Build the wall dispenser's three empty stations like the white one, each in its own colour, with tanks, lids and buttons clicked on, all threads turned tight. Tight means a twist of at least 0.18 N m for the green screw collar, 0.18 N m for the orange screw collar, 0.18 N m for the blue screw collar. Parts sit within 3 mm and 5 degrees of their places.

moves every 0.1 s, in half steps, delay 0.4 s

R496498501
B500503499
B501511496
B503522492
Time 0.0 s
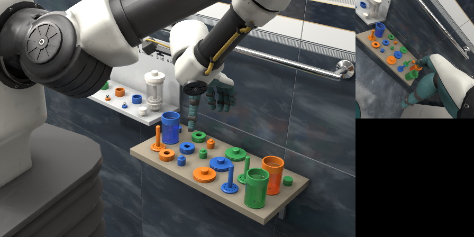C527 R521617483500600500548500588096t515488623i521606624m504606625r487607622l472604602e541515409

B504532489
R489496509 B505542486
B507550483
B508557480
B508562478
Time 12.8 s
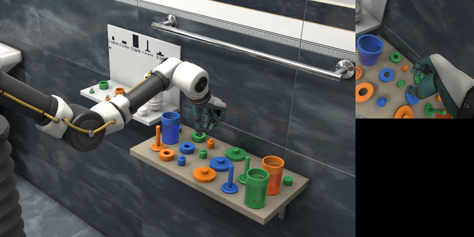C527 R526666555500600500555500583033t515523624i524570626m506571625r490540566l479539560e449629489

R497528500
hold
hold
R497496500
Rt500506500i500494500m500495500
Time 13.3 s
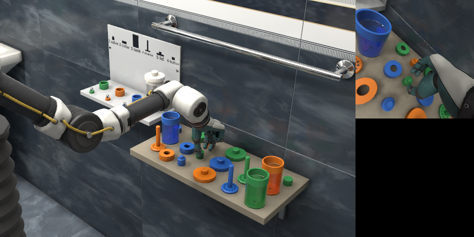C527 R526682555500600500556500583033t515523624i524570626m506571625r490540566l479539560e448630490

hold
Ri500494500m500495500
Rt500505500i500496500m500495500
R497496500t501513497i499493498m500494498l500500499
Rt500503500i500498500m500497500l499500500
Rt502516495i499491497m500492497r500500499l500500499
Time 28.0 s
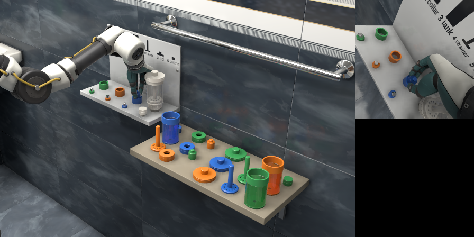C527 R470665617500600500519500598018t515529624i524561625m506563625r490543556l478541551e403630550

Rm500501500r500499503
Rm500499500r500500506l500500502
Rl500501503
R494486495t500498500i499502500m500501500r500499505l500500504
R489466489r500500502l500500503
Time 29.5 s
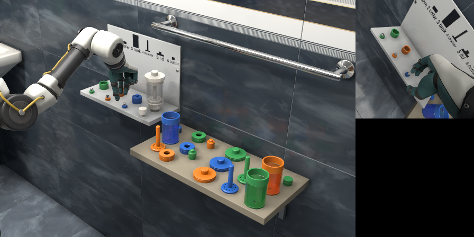C527 R459657596501600500527500596033t515523624i523571625m506571625r490540566l478539559e399639527

R590498426500540500500
R595500430499540498500
R598502437499540498500
R602502442499538498500
R603502444499538498500
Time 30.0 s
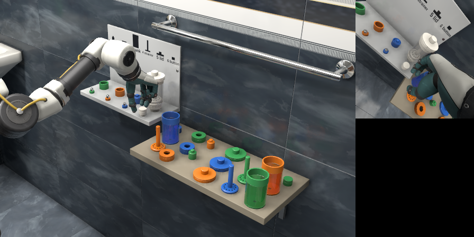C527 R479658576499600500556500583033t515523624i523571625m506571625r490540566l478539559e406632508

R603502444500538497500
R592502449500536497500
R571500461499528498500
R545500476499518498500
R517498489499508498500
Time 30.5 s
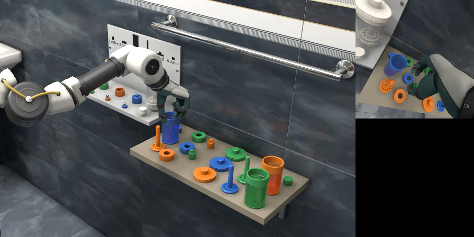C527 R504659561499600500580501560033t515523624i523571625m506571625r490540566l478539559e414625510

hold
hold
R496496501
hold
hold
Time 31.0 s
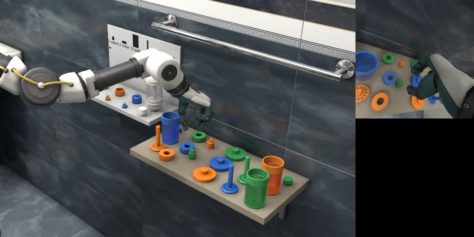C527 R518660554499600500589500545033t515523624i523571625m506571625r490540566l478539559e420618519

hold
R496494501
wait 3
R496518501
R496540501
R494562499500502500500
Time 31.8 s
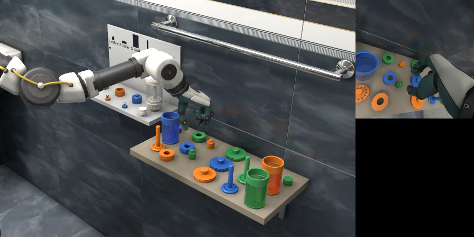C527 R517660554500600500589500545033t515523624i523571625m506571625r490540566l478539559e419618519

R496572498
R496574498
R497566500
R497546500
R496526501
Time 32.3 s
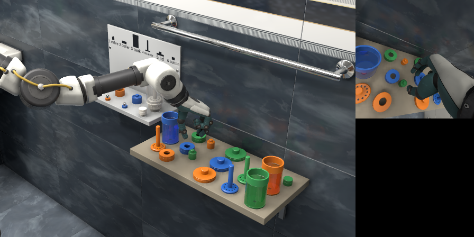C527 R517669554500600500590500544033t515523624i523571625m506571625r490540566l478539559e419620521

R494508499
hold
R496494498
Rt500505500i500495500m500495500
hold
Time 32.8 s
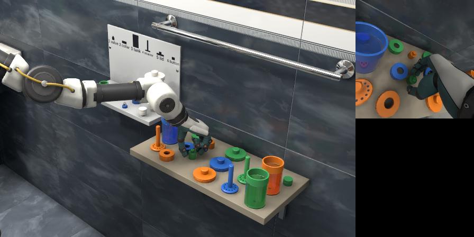C527 R517683554499600500590501544033t515523624i523571625m506571625r490540566l478539559e419619527

R496496501t500505500i500495500m500495500
Rt500504500i500495500m500495500
Rt500504500i500496500
Rt500501500i500499500m500499500
Rt502520493i499490497m499491496r500500499l501500499
Rt505539481i497481492m499481490r500500497l501500497
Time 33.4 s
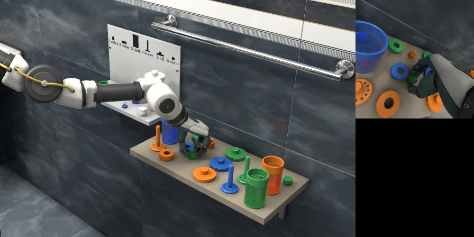C527 R517683554500600500590500544025t515527624i523567625m506567625r490540566l478539559e419619528

Rt506545474i497476489m499477487
Rt505541477m499478488r500500497
Rt504538480i496479491m500479489r500500497l501501498
Rt501526488i493489496m504482492l501501498
Rt498513495i494495498m504482492r500500497l500501498
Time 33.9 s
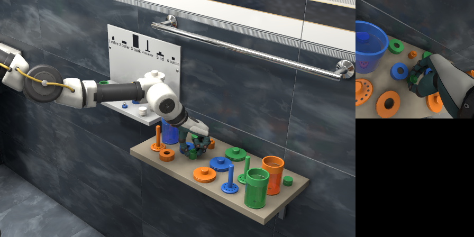C527 R517683554500600500590500544016t516532623i523563625m506563625r490540565l479539558e419619528

Rt503504499i498504502m497480493r500500497l500500498
R494486499t502500501m499490497l500500498
R490466500502498499500t501486505i501509503m500508504r500500505l500500504
R478446501502496499500l500500504
R462434506500492500500l500499505
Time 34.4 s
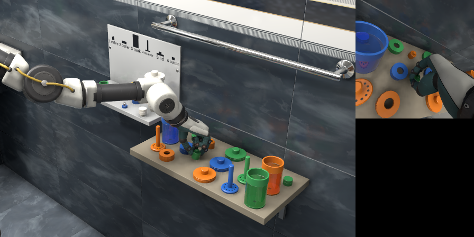C527 R517683554500600500590500544000t514544620i522550621m507566626r490540561l479540554e419619528

R456436508500490500500l500499503
R459446509500492500500r500500502
R470464508500494500500
R484482505
hold
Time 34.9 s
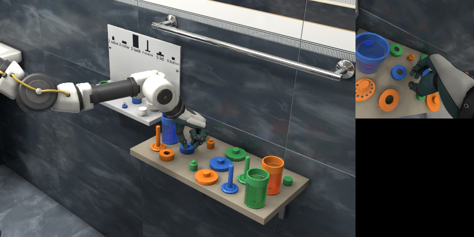C527 R514675554500600500588500547014t515533624i523562625m506562625r490540564l479540557e416623519

hold
hold
R497494500
hold
R499492498
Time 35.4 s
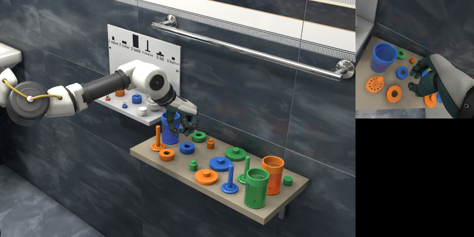C527 R508668556500600500586500551015t515532624i523562625m506562625r491540566l479539559e413625512

hold
hold
hold
R507488480500506500500t500493500i500507500m500507500
R517478459500514500500t500491500i500509500m500509500
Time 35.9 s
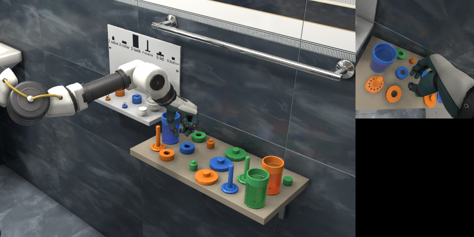C527 R509667555500600500586500551015t515532624i523562625m506562625r491540566l479539559e414625512

R530468437500520500500
R534464429500524500500
R531466436500522500500
R523474452500516500500
R512484473500510500500
hold
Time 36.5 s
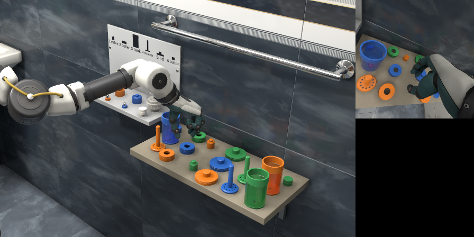C527 R512665549500600500590500544031t515524624i523570625m506570625r491540566l479539559e415622509

hold
hold
hold
hold
R496498501
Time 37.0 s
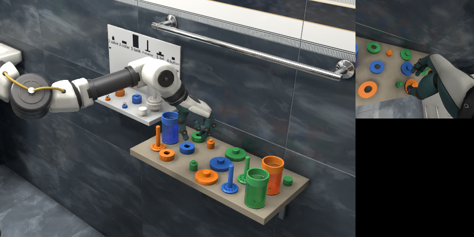C527 R518660538500600500595500532033t515523624i523571625m506571625r491540566l479539559e418618507

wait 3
R496522501
R494550499
R496572501
R499572498499498498500
R497560500
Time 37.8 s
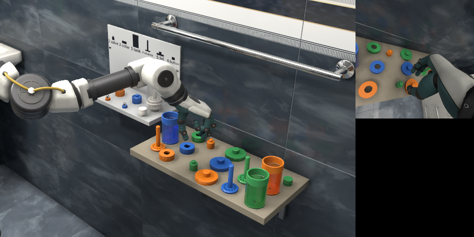C527 R518660538500600500595500532033t515523624i523571625m506571625r491540566l479539559e418618507

R497544500
R496534501
R496530501
R496518501
hold
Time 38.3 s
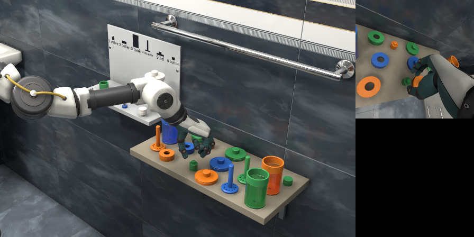C527 R518676538500600500594500533033t515523624i523571625m506571625r491540566l479539559e417622512

hold
hold
hold
hold
R496494498
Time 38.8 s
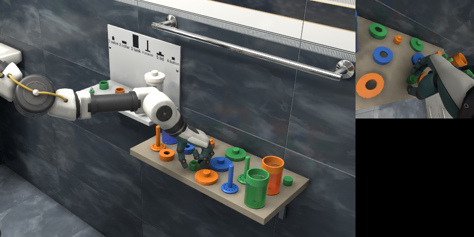C527 R518683538500600500594500533033t515523624i523571625m506571625r491540566l479539559e417622516

hold
R496494498
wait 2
Rt500505500i500491500m500491500
hold
Ri500496500m500496500
Rt500504500i500497500m500497500
hold
Rt500504500
Rt500502500i500499500m500500499
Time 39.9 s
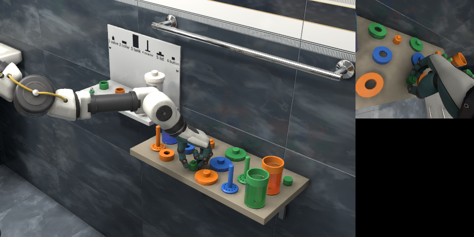C527 R518683538500600500594500533024t515526624i523565625m506565625r491540566l479539559e416622516

Rt501506498i500498499m500498499r500500498l500500499
Rt501510497i499496498m500496498r500500497l501500497
Rt501510497i499495498m500495498
Rt501510497m500494498r500500497
Ri499494499r500500497l501501497
hold
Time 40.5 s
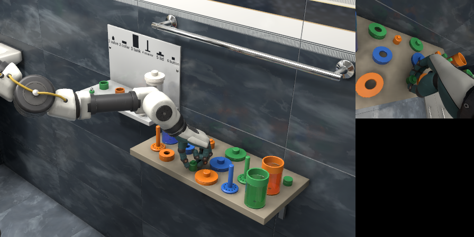C527 R518683538500600500594500533019t515529624i524563625m506563625r491540565l479539559e416622516

Rr499500497
Rr499500497l500500498
R496492501
R490480503
R482464506500498500500m500496499r500501498l500501498
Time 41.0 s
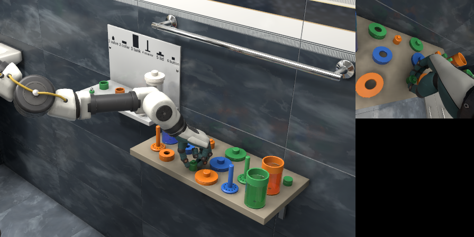C527 R518683538500600500594500533017t515530624i523562625m506562625r491540561l480540554e416622516

R463458514500492500500
R445460524500488500500
R444468525500486500500
R453476524501488502500t500509498m500495498r500502499l500501500
R473486514
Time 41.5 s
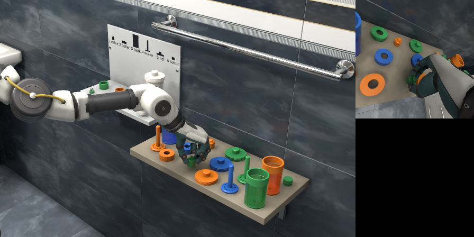C527 R517680539500600500594500533017t515530624i523562625m506562625r490540558l479540552e415623513

R486494505
R496498501500500500500
hold
hold
R477482513500496500500
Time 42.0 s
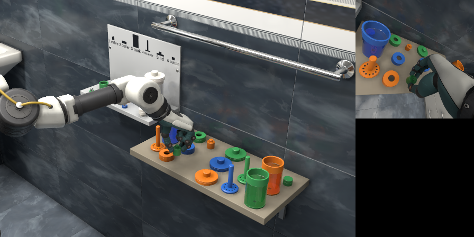C527 R506674544500600500591500542017t515530624i523562625m506562625r490542556l478542551e410626501

R452468527500494500500
R429454542500488500500
R417450553500484500500
R416452567500478500500
R421460578500474500500
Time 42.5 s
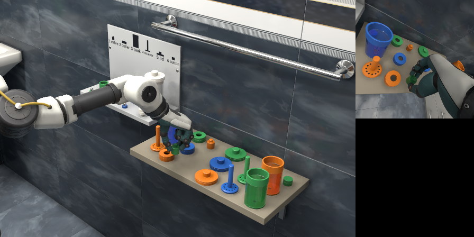C527 R504672546500600500590500543017t515530624i523562625m506562625r490542556l478542551e410626500

R426466587500468500500
R428470593500464500500
R431470594500464500500
R431470594502464499500
R433474594502464499500
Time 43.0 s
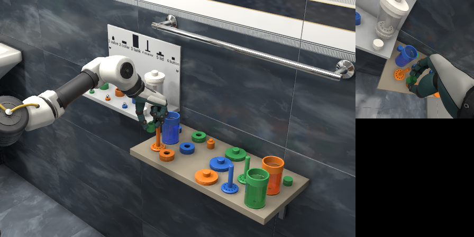C527 R485662561501600500582499558017t515530624i523562625m506562625r490542556l478542551e405628494

R435480596500464500500
R440486599500464500500
R444494604500464500500
R446500604502466499500
R448502606502466499500
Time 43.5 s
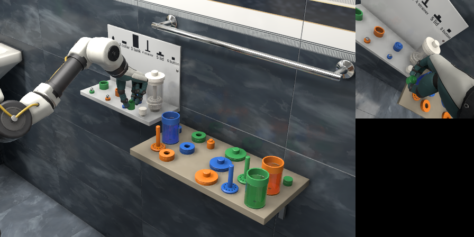C527 R468656584502600500560499580017t515530624i523562625m506562625r490542556l478542551e401637510

R448502606502466499500
R448502606500464500500
R448504606500464500500
R448502606502466499500
R449504605502466499500
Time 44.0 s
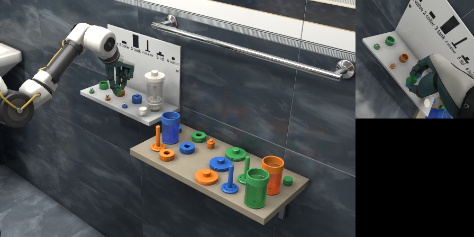C527 R455656610502600501533498594017t515530624i523562625m506562625r490542556l478542551e393642538

R451506598502468499500
R462512575502474499500
R473514551502484499500
R487508525500492500500
hold
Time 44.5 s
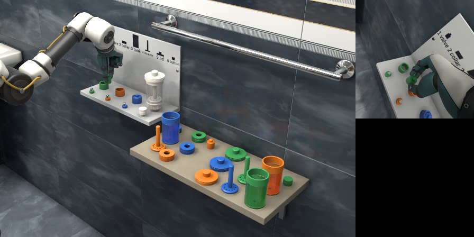C527 R442658637502600502504498600017t515530624i523562625m506562625r490542556l478542551e386636562

hold
hold
hold
R497498500t502510498
R497500500
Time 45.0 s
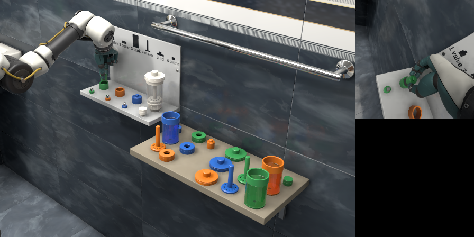C527 R438660646502600502493498600017t515530624i523562625m506562625r490542556l478542551e384631570

R500500500
hold
hold
hold
R494504499503500500500
R493512498
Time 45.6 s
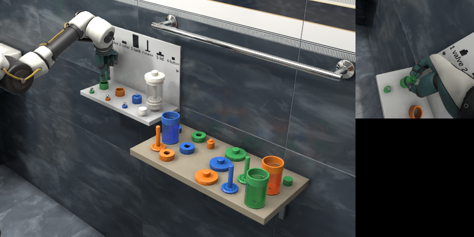C527 R438661646502600502493498600017t515530624i523562625m506562625r490542556l478542551e384631570

R495518496
R497514500
R497510500
hold
hold
hold
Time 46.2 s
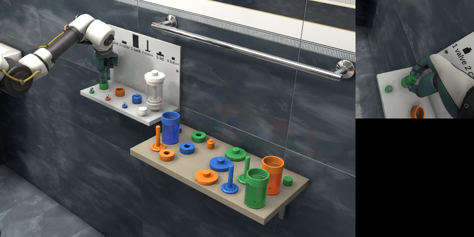C527 R438663645501600503493497600017t516530624i523562625m506562625r490542556l478542551e384632569

Rt500505499i500497499m500498499
Rt500499500i500499500m500499500
Rt500498500i500502500m500502500
Rt500496500i500505500m500504500
Rt500496500i500505500m500505500
Rt500497500m500504500
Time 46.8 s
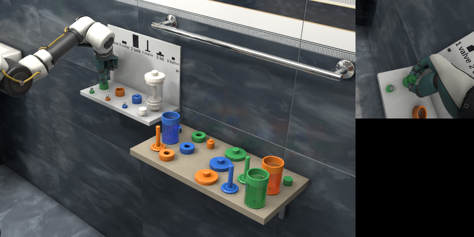C527 R438665645501600503493497600018t515529624i524562625m506562625r490542556l478542551e384632569

Rt500499500i500503500m500503500r500500501l500500501
Rm500502500r500500503l501498503
Ri500501500r500499503l501497504
Rr500498507l501498505
R500488493500502500500t500498500i500502500m500502500l500499504
R505472481500506500500r500500504l500500503
